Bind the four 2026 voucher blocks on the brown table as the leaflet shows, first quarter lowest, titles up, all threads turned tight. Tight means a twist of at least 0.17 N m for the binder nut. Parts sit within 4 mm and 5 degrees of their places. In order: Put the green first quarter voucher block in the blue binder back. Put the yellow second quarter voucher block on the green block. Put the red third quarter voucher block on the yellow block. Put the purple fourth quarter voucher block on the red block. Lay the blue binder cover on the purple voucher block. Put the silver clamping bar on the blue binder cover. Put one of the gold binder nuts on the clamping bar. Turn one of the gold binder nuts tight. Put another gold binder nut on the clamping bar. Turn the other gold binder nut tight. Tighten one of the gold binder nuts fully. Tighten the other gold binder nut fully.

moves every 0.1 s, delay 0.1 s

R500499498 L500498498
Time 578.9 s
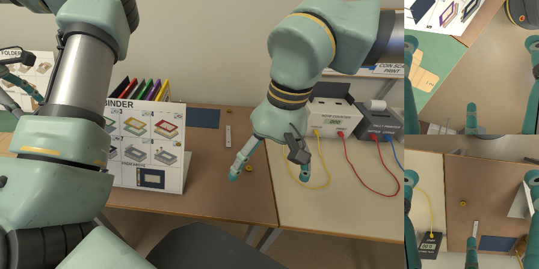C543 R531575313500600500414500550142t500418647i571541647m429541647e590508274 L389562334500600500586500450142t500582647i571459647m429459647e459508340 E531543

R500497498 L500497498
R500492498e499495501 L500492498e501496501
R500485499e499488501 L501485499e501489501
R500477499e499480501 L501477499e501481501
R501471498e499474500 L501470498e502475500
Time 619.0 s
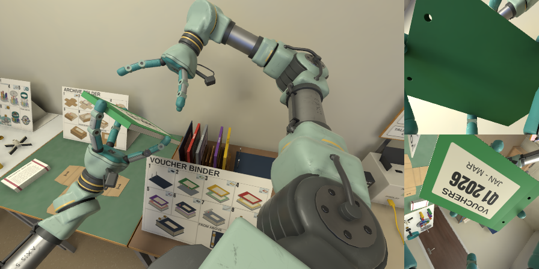C541 R470557352450565444470425441142t500391627i595555629m406554630e560544358 L458559336552437557584549478142t500592640i576457642m419454639e400604237 E451540

Lt497477508
Lt497477508
Lt497477508
Lt497477508
Lt497477508
R500500497 Lt497477508
R494507491 Lt497477508
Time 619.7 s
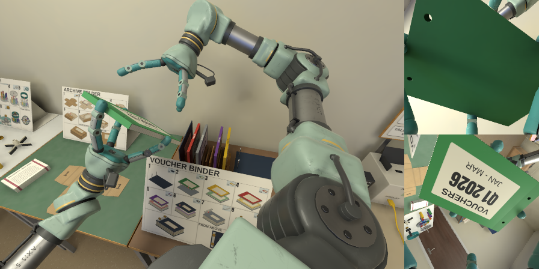C541 R470557352450565444470425441142t500391627i595555629m406554630e560544358 L458560336552437557584549478142t500592640i576457642m419454639e400604237 E451540

R488516484 Lt497477508
R483523478499500500500 Lt497477508
R481525475 Lt497477508
R482523476 Lt497477508
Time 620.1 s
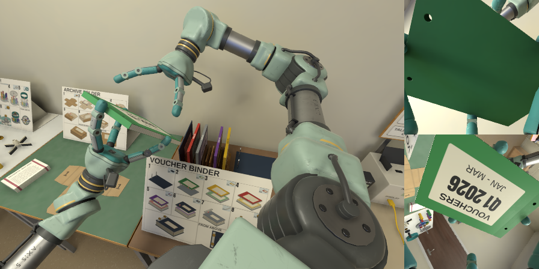C541 R467562349450565443470425441142t500391627i595555629m406554630e559545358 L458560336552437557584549478142t500592640i576457642m419454639e400604237 E451540

R484520479 Lt497477508
R489513486 Lt497477508
Lt497477508
Lt497477508
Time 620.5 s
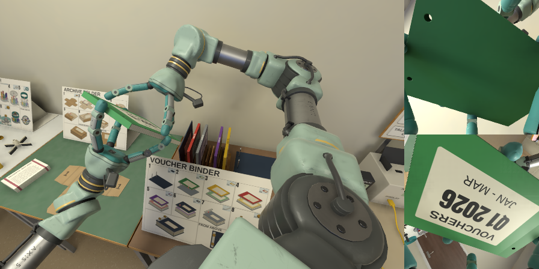C541 R462569342450565443470425441142t500391627i595555629m406554630e558548359 L458560336552437557584549478142t500592640i576457642m419454639e400604237 E451540

Lt497477508
Lt497477508
Lt497477508
Lt497477508
Lt497477508
Lt497477508
Lt497477508
Lt497477508
Lt497477508
Lt497477508
Lt497477508
Lt497477508
Rt500508507i492495506m508495506 Lt497477508
Rt500512510i489493509m511493509 Lt497477508
Ri489494508m511494508 Lt497477508
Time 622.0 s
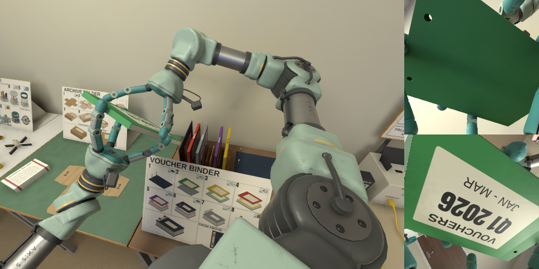C541 R461569342450565443470425441142t500392628i594554630m407554631e557548359 L458560336552437557584549478142t500592640i576457642m419454639e400604237 E451540

Rt500513510i491495507m509495507 Lt497477508
Rt500512508i491495506m510495507 Lt497477508
Rt500512508i488493509m504498503 Lt497477508
Rt500508504i499499501m501500500 Lt497477508
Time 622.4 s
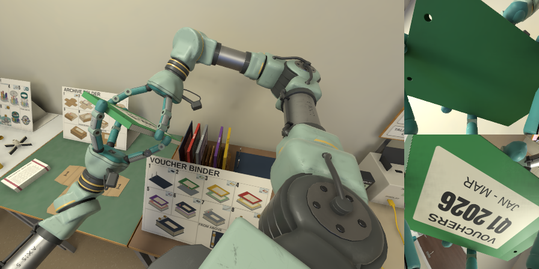C541 R461569342450565443470425441142t500408641i582547639m418547639e557548359 L458560336552437557584549478142t500592640i576457642m419454639e400604237 E451540

R499499497t500504501i490495505m511494506 Lt497477508
Rt500510503i481490508m522488510 Lt497477508
Rt500515505i473486510m530483512 Lt497477508
Rm529485510 Lt497477508
Rt500515505m528487510 Lt497477508
R500499497i474489509 Lt497477508
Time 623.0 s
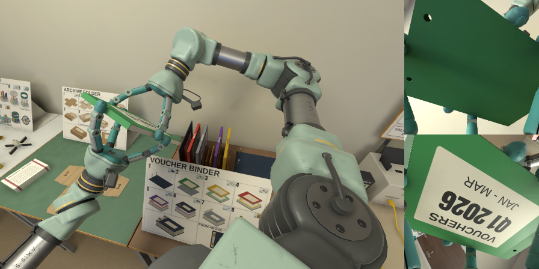C541 R461569342449564443470425442142t500412643i580544641m420545641e557548359 L458560336552437557584549478142t500592640i576457642m419454639e400604237 E451540

Lt497477508
Ri473490509 Lt497477508
Lt497477508
Lt498483507i494503503m518518509
Lt499494503i498501501m506506504
Lt500501500i501500500m499500500
Lt500502499i502499499m498499499
Rt500515505i473491509m528489509 Lt500503498i503498498m498499498
Lt500503497i504498497m498499497
Lt500512489i513492491m489493491
L500499498t500515487i515491489m487492489
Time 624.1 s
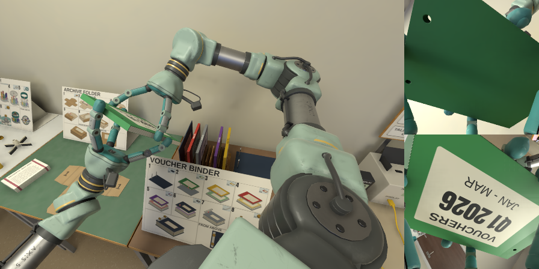C541 R461570342450565443470425441142t500412643i580544641m420544641e557548359 L458559336552436557584549478142t500596638i579455640m415452637e400604237 E451540

Lt500511491i513492491m491494493
Lt500504497i507495494
hold
Ri473491509m528491509 Lm499499499
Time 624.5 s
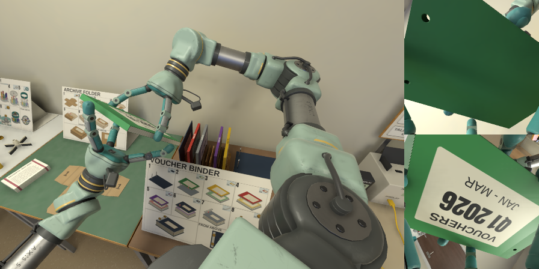C541 R461570342450565443470425441142t500413643i580545641m420544641e557548359 L458559336552436557584549478142t500608627i595446630m406446630e400604237 E451540

R502496499500501500500 L499500496
R508489506 L494507490
R518481515500504499500 L487515483501499501500
R532476528501511496500 L483519480505496511500
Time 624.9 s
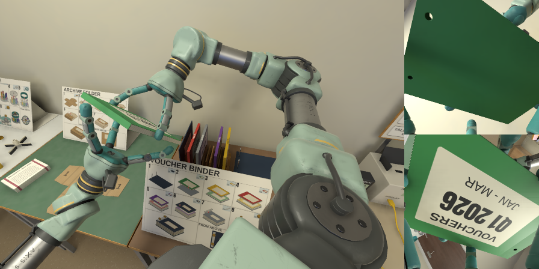C541 R462568343449565443469425442142t500413643i580545640m420545641e558548359 L457561335552436557584549478142t500609627i595445629m405445629e400604236 E451540

R545477538501519493500 L482520482510492522500
R556491544501526490500 L482518488516489534500
R561507546500529488500 L482518495519486541500
R562524545500529486500 L479520502520485545500
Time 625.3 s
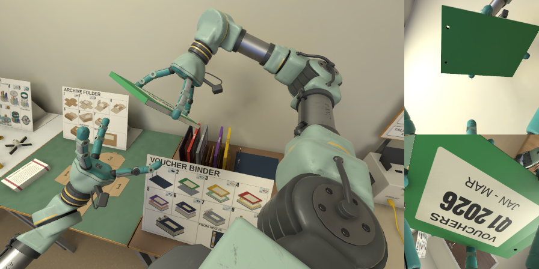C540 R476563356444570455452429449142t500413643i580545640m420545641e568547356 L451568330562444556571570492142t500609627i595445629m405445629e394602230 E451540

R561534542500527486500 L474522507519484547500
R560541538500525485500t500513504i472492509m529491509 L468525511518484547500
R559546534500523486500 L462527514517484547500
R558549530500521485500 L458528516516485545500
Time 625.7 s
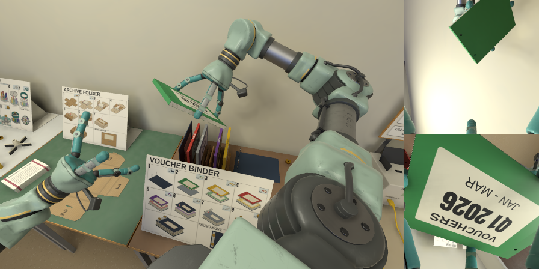C541 R496575371444578473428438468142t500413643i580545640m420545641e581550348 L443576333575469559525595519142t500609627i595445629m405445629e386590229 E451540

R558552527500520485500 L455527517514486542500
R557553525501518485500 L458522515511488536500
R557554523501517486500e517508485 L464518513508490529500e496485502
R557555521501515486500 L477510507505493519500e497487503
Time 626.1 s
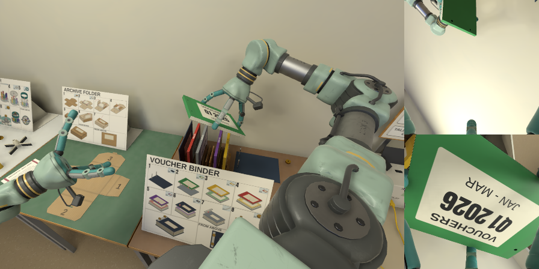C541 R515593381453587484414451486142t500414643i580546640m420545641e591552341 L429586339574494567477591534142t500609627i595445629m405445629e382581229 E451540

R557556519501515486500 L488505503
R557557517502514485500
R557558516502513485500
R557558515502512485500 L500498498
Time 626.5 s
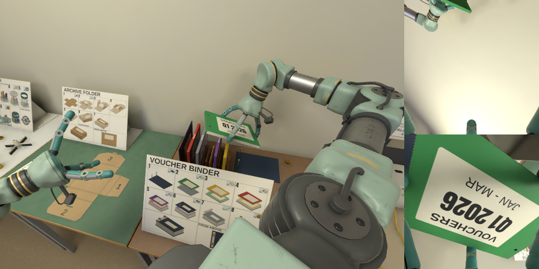C541 R534613388466594492406466501142t500414643i580546640m420545641e596554336 L424589341571501570464586535142t500609627i595445629m405445629e381578229 E451540

R557558514502512485500t500511504i471491509m529492509
R556558513502511485500
R555558512502511485500
R553558511502510486500
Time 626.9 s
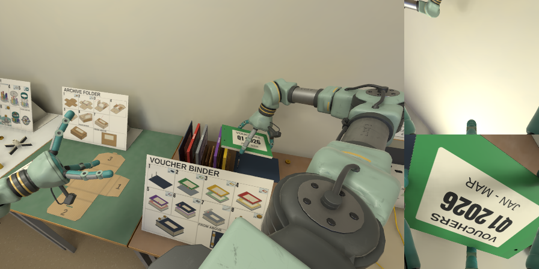C541 R552633394481598497403482513142t500414643i580546640m420546641e596554335 L424589341571501571464587535142t500609627i595445629m405445629e381578229 E451540

R550557509502509487500
R544549507502507488500
R535539506502505490500
R522523503t501510504i470492510
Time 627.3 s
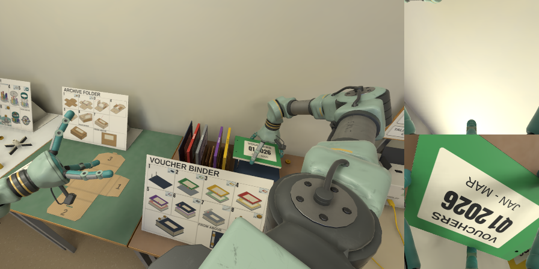C541 R569652397495600500403496522142t500414643i580546640m420546640e592556339 L424589341571501571464587535142t500609627i595445629m405445629e380578229 E451540

R511510501501502497500
R504501499501501499500
hold
Rt501509503
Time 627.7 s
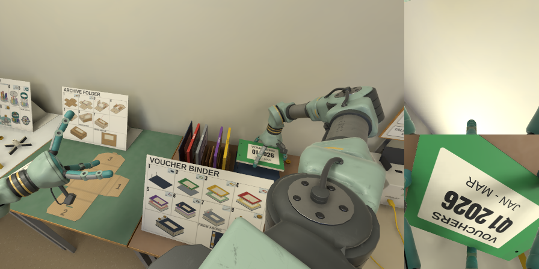C541 R573657398499600501403499524142t500414644i580546640m420546640e589557342 L424589340571501571464587535142t500609627i595445629m405445629e380578228 E451540

hold
R500500498500500499500
R499504497500500497500
R499506497
R499504497500500498500t501508503i469492510m530492510
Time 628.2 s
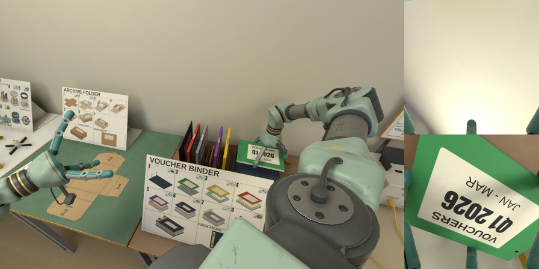C541 R573658398501600501403501525142t500414644i580546640m420546640e589557342 L424589341571501571464587535142t500609627i595445629m405445629e380578229 E451540

R500502498500500499500
R500501498
R500502498t501507503i469492510
R500502498t501507503
